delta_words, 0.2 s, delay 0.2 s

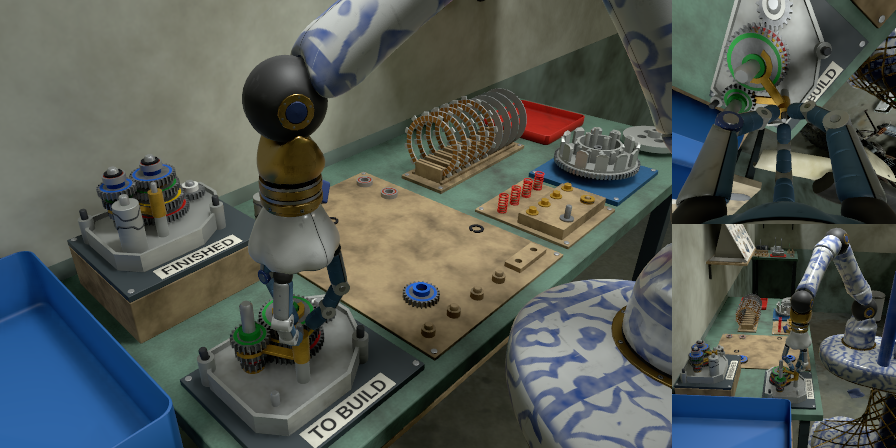R -52 419 496, -1 100 1, 71 1 -70, 15, tips 0 -14 146, 14 5 145, -16 9 146. Base. Camera 528, -1 51 86, 100 3 0

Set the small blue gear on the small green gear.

R right 25 up 24 away 27 tipaway 0 open 31t500481500i515511501m486508500 B500500500
